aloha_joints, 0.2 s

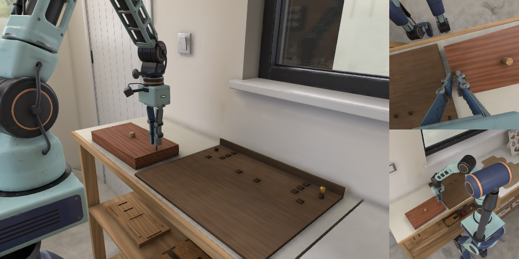R joints -20 24 3 116 -3 40 23, 425 161 86, 0 -1 -100, -3 100 -1, 12. Torso joints 343. Base. Camera -46 -588 433, 61 72 -34, 76 -65 1
[-0.341, 0.418, 0.060, 2.031, -0.047, 0.696, 0.399, 0.08, 0.343, 0.000, 0.000, 0.000]

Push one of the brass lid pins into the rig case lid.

[-0.342, 0.426, 0.059, 2.034, -0.048, 0.686, 0.400, 0.00, 0.343, 0.000, 0.000, 0.000]
